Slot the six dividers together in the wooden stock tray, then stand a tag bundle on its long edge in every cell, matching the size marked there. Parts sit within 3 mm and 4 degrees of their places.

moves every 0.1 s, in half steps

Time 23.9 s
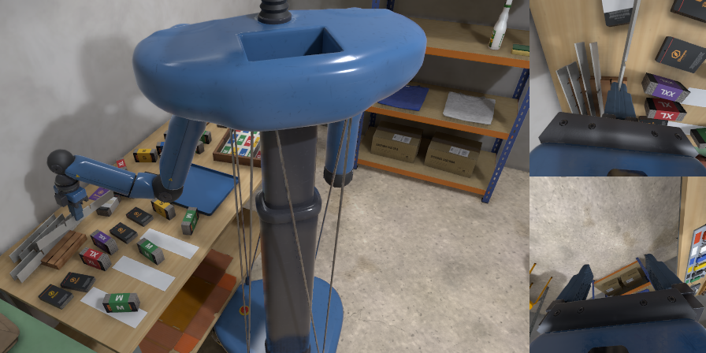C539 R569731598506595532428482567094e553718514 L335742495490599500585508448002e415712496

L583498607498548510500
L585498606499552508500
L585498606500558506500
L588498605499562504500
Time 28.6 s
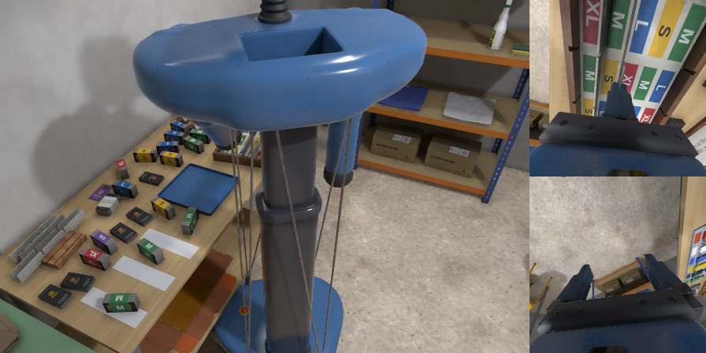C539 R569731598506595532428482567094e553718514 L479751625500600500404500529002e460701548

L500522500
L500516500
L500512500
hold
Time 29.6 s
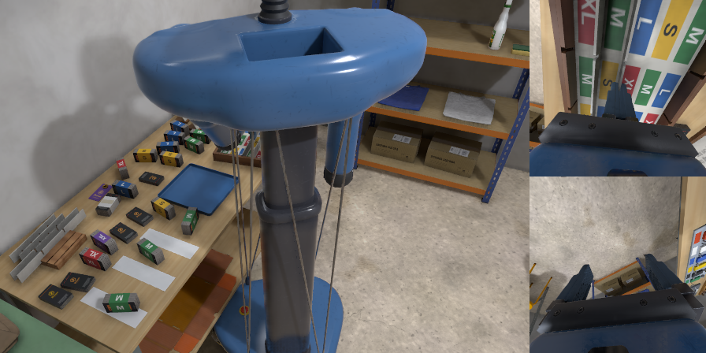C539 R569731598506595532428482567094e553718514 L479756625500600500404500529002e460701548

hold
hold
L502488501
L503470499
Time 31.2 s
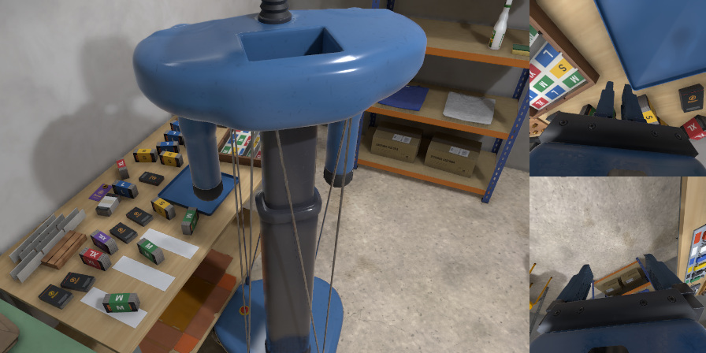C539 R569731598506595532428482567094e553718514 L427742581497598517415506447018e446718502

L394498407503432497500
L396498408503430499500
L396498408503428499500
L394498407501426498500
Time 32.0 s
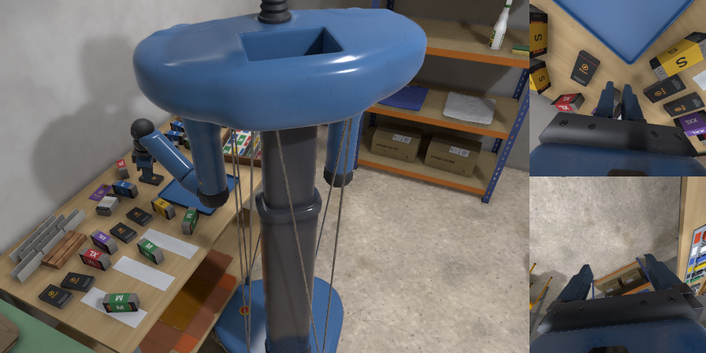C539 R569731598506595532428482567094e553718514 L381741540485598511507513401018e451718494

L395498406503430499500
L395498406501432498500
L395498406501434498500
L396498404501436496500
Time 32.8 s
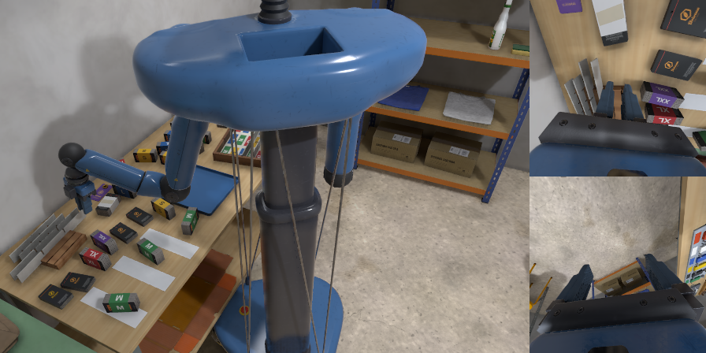C539 R569731598506595532428482567094e553718514 L339740502486599501581512443018e420714498

L406498412501462487500
L417502421501468486500
L433508435501478487500
L448516452500490489500
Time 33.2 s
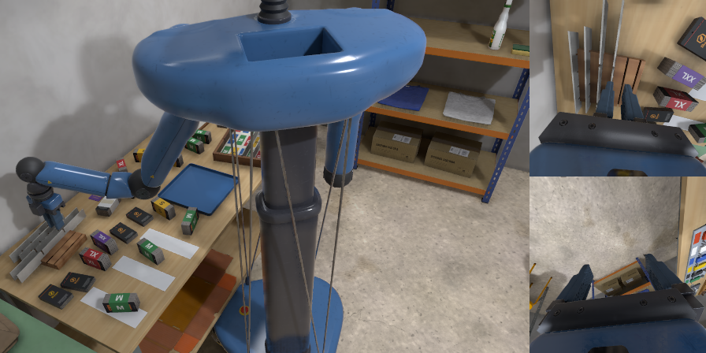C539 R568730598506595532428482567094e553718514 L320741484498600500593502464018e399705492

L464524467498496493500
L478530479
L489528489
L495520496
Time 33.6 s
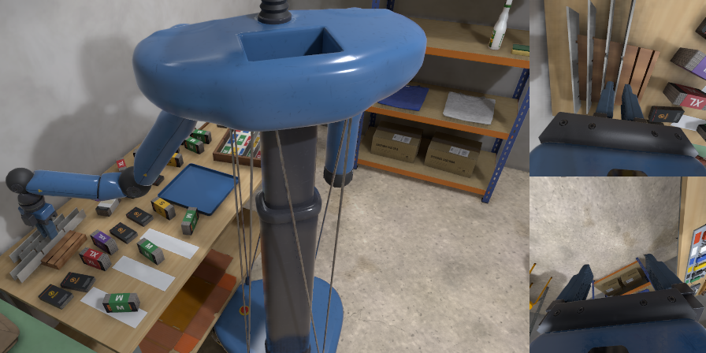C539 R569731598506595532428482567094e553718514 L315747480500600500594500465018e394701490

L498510499
hold
L500500500
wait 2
L500506500
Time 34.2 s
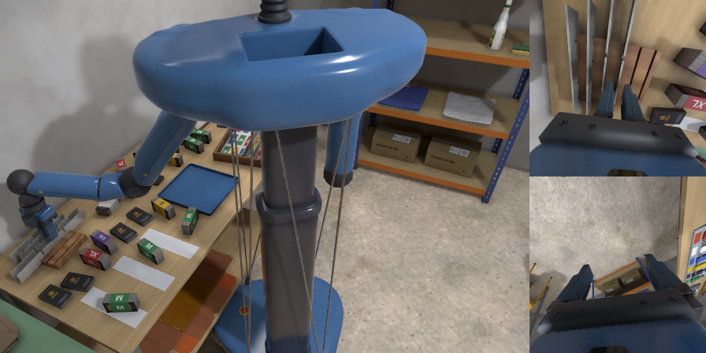C539 R569731598506595532428482567094e553718514 L315748480500600500594500465018e394701490

L500514500
L503524499
L503530499
L500528500
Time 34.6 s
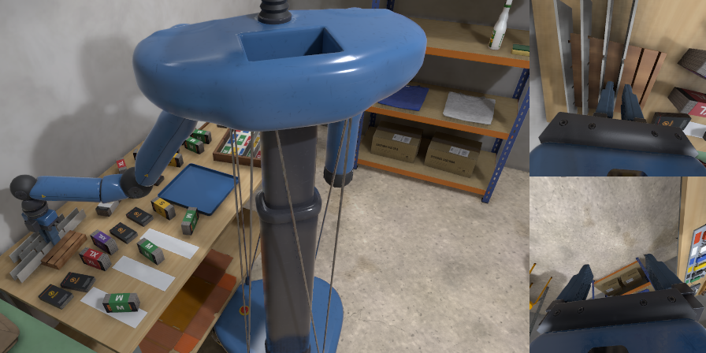C539 R569731598506595532428482567094e553718514 L316754480500600500594500465018e394701490

L500520500
L500510500
L500504500
hold
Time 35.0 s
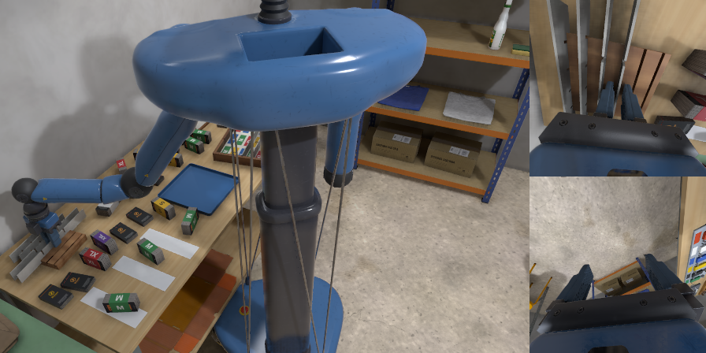C539 R569731598506595532428482567094e553718514 L315756480500600500594500465018e395701490

L500498500502500501482
hold
hold
hold
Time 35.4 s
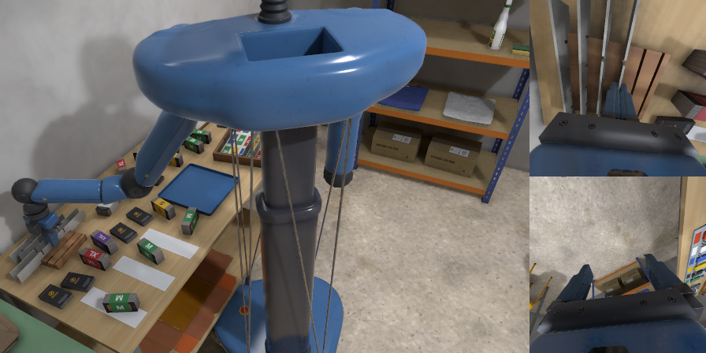C539 R569731598506595532428482567094e553718514 L315756480500600500594500465002e395702490

hold
hold
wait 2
L500480500
L503460503
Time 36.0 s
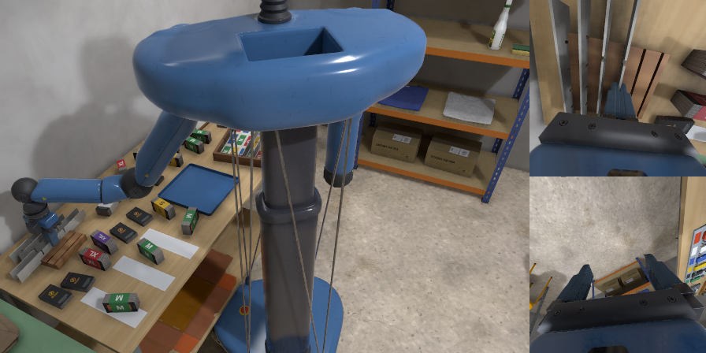C539 R569731598506595532428482567094e553718514 L315754480500600500594500465002e395702490

L513450511500502500500
L527448525500506500500
L548458549498514506500
L568472569498524510500
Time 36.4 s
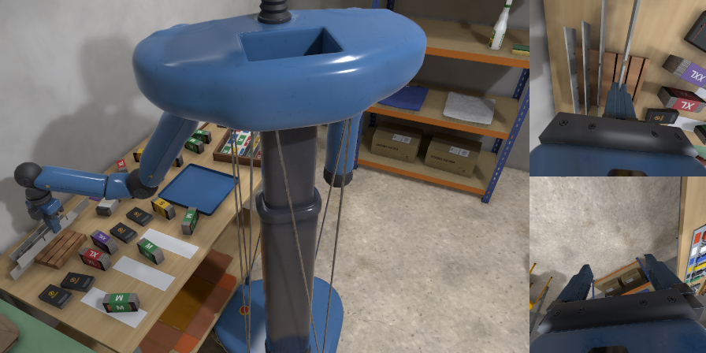C539 R568730598506595532428482567094e553718514 L321744486497600500592502460002e400705493

L581486583499534513500
L590494593499542514500
L593498596498548512500
L594498594498554510500
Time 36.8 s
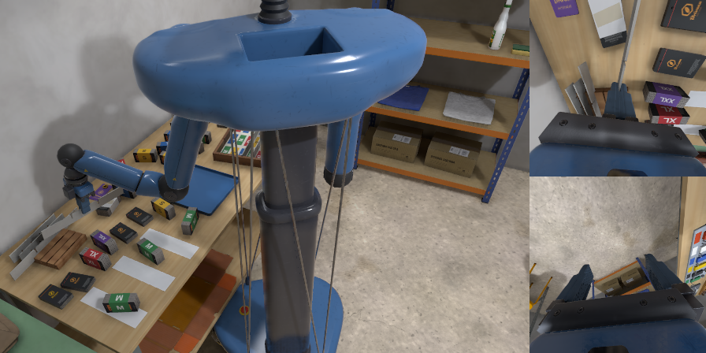C539 R569731598506595532428482567094e553718514 L341741506487599501575510434002e422715499

L594498594499558508500
L595498597498562506500
L597498598498564506500
L597498598498568506500
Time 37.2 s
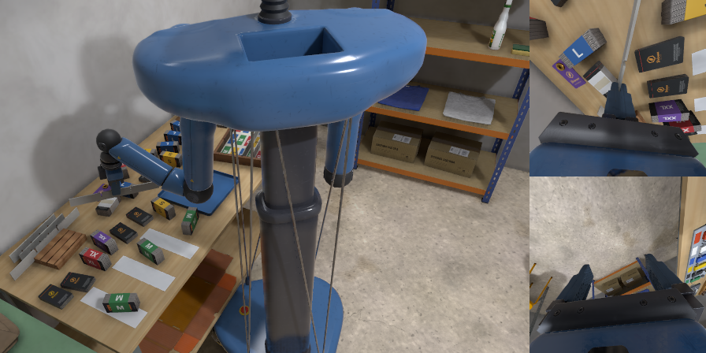C539 R569731598506595532428482567094e553718514 L362741526482598506537512408002e440718499

L597498598497570503500
L597498598497572503500
L597498598499574504500
L596498600499574504500
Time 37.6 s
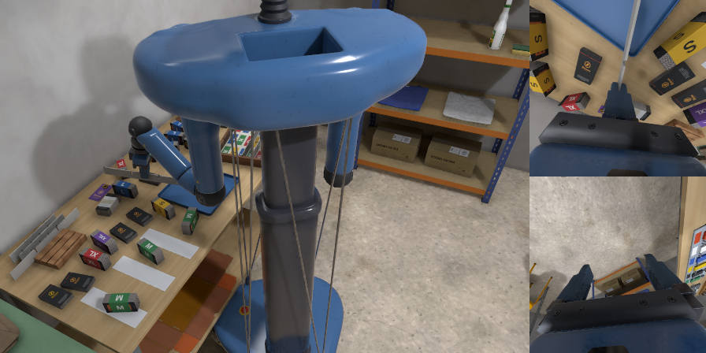C539 R569731598506595532428482567094e553718514 L384740547483598512484509402002e449718495

L599498599497574501500
L599498599497574501500
L599498599499574504500
L599498599499574504500
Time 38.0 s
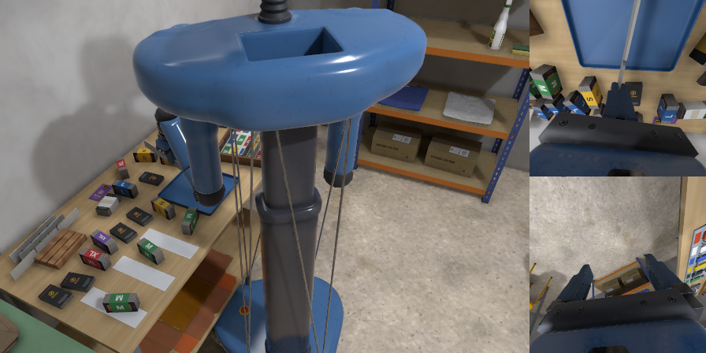C539 R569731598506595532428482567094e553718514 L405739568489598517434506425002e447718496

L599498599499570504500
L600498597497568503500
L600498597497566503500
L602498597497562503500
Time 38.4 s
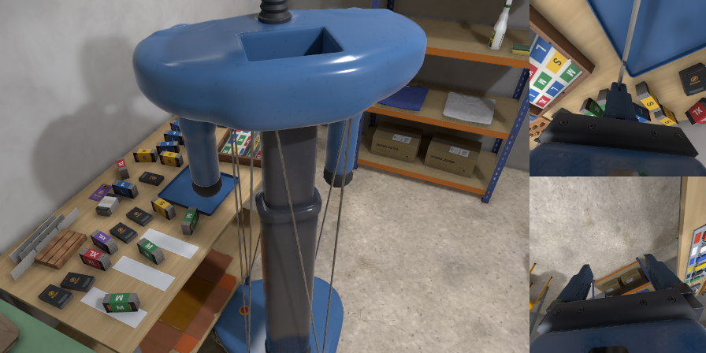C539 R569731598506595532428482567094e553718514 L427739589495598519405501467002e444717508

L600496597495558502500
L601496595493554502500
L599498594491550501500
L598498591489544502500
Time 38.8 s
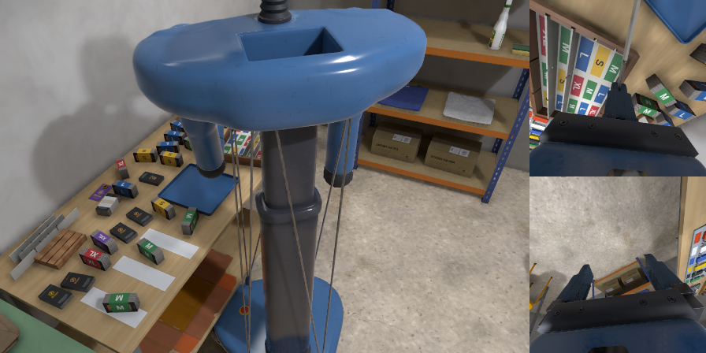C539 R569731598506595532428482567094e553718514 L449738609500599514400499508002e447713528

L587500581487536501500
L574504569485526501500
L557510552487516501500
L543516538489508500500
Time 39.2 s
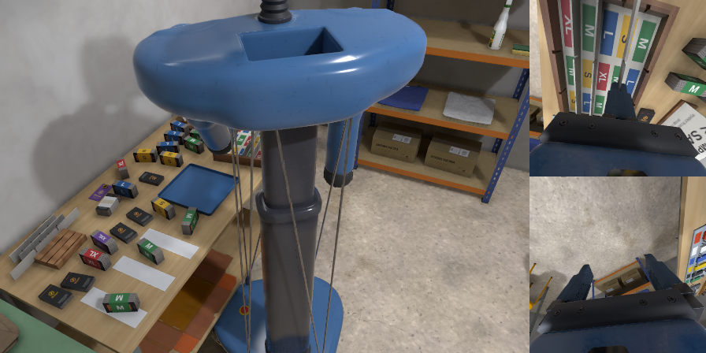C539 R569731598506595532428482567094e553718514 L466739624500600502404499528002e454703547

L528526526
L517530517
L508524507500500500500
L502514501
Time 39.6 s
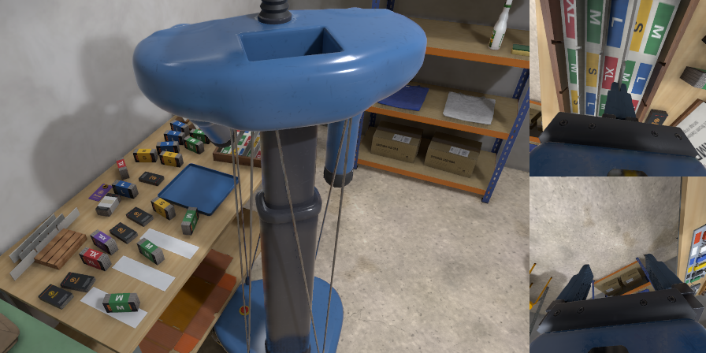C539 R569731598506595532428482567094e553718514 L470745628500600500404500529002e456700551

L500506500
hold
hold
L500504500
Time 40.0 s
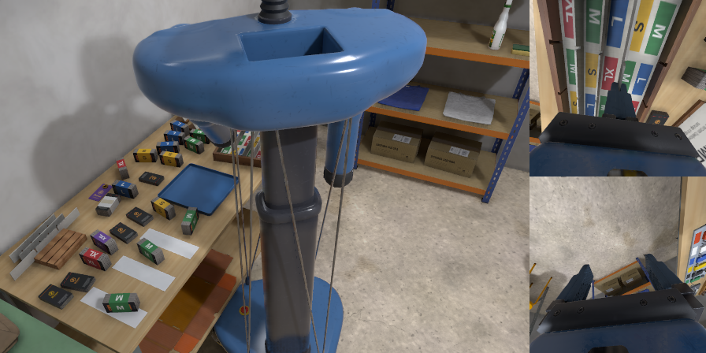C539 R569731598506595532428482567094e553718514 L470746628500600500404500529002e456700551

L501510498
L501514498
L501514498
L501510498
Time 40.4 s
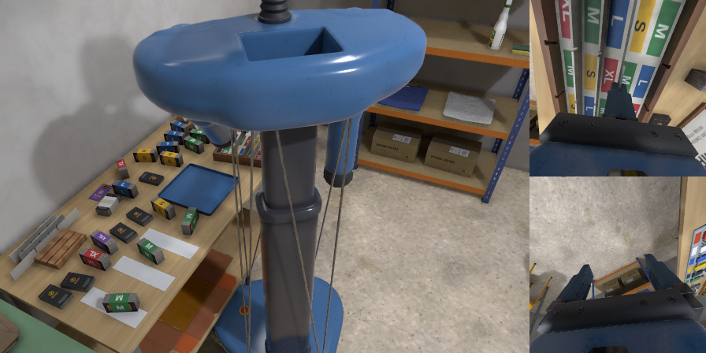C539 R569731598506595532428482567094e553718514 L470749628500600500404500529002e456700550

L500506500
L500502500
hold
hold
L500508500
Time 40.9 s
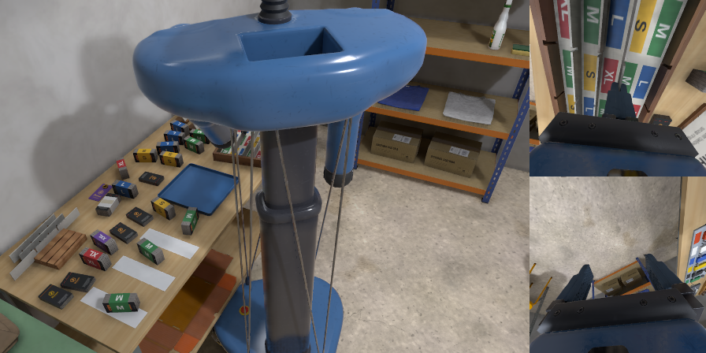C539 R569731598506595532428482567094e553718514 L470750628500600500404500529002e456700550

L500518500
L500522500
L501522498
L501516498
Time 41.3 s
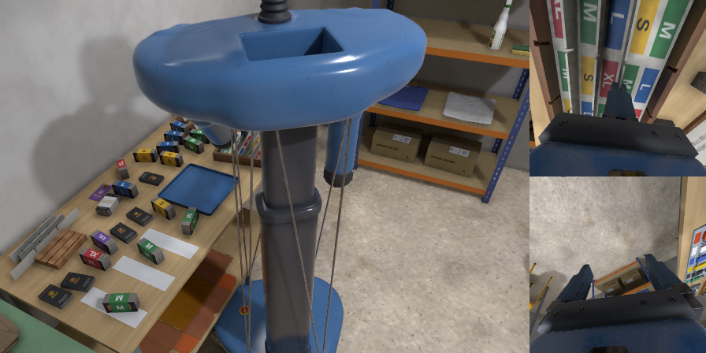C539 R569731598506595532428482567094e553718514 L470754628500600499404500529002e456701550

L500510500
hold
L500502500
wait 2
L500500500500500500516
hold
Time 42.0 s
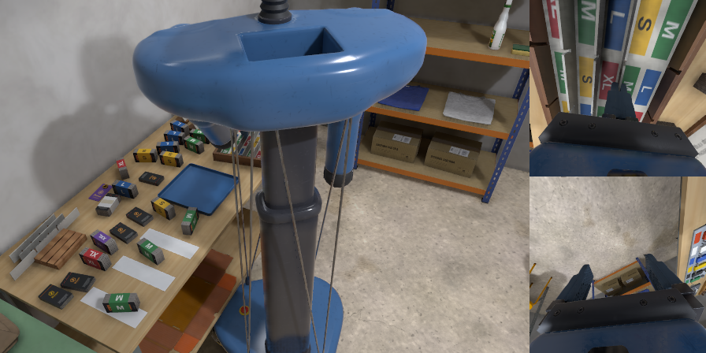C539 R569731598506595532428482567094e553718514 L470756628500600500404500529002e456701550

hold
hold
hold
hold
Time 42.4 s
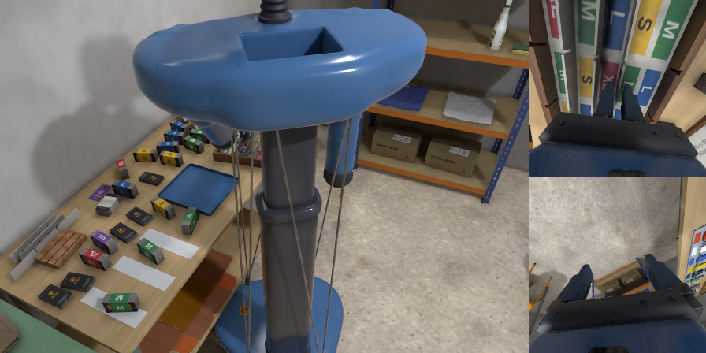C539 R569731598506595532428482567094e553718514 L470756628500600500404500529018e456701550

L500496500
L500478500
L495458496
L476450484502494501500
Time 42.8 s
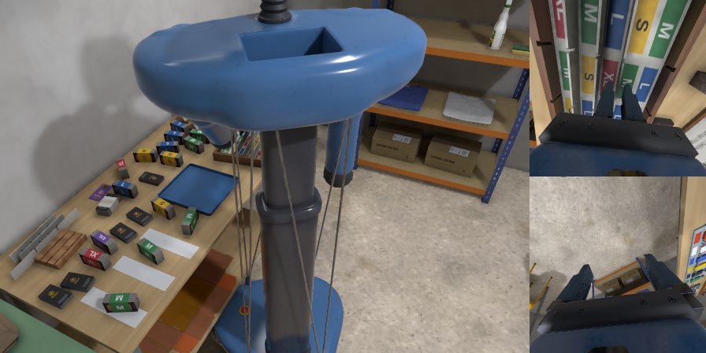C539 R569731598506595532428482567094e553718514 L470751628500600500404500529018e456701550

L452452469504488501500
L423466451507480498500
L396482436511468498500
L383492425511458498500
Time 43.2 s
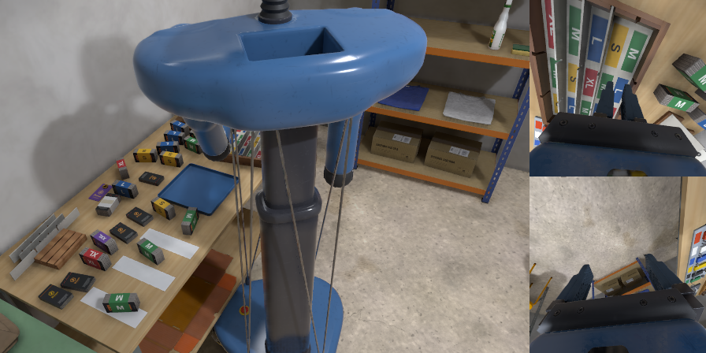C539 R569731598506595532428482567094e553718514 L454743618500600506401500514018e449708538

L383496420509452499500
L384498418509446499500
L384498418507442498500
L383498414504436500500
